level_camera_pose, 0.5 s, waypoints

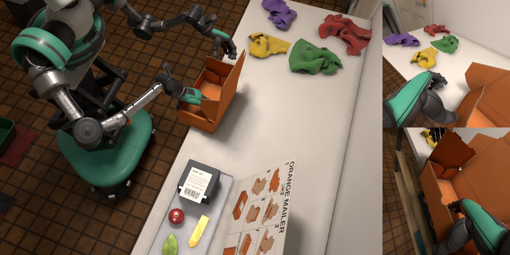R 5 1254 891, -2 100 -6, 97 4 23, 96, tips 16 -8 123, 21 106 124, 4 108 125, -12 107 122, -28 104 102. L 141 1158 1069, 17 76 -63, -82 -24 -51, 73, tips 16 -3 125, 21 -92 125, 4 -92 125, -12 -92 122, -28 -94 107. Base. Camera 2073, 0 84 54, 100 0 0
R501814473498600494597504523096t500500500i500500500m500500500r500500500l500500500 L535790517517576437418476449073t500500500i500500500m500500500r500500500l500500500 B500500500

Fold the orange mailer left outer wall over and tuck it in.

R500818472491599493597510523096t500501500m502493502r500499500 L535795509505573432431454445077t501503499m500499500l500499500
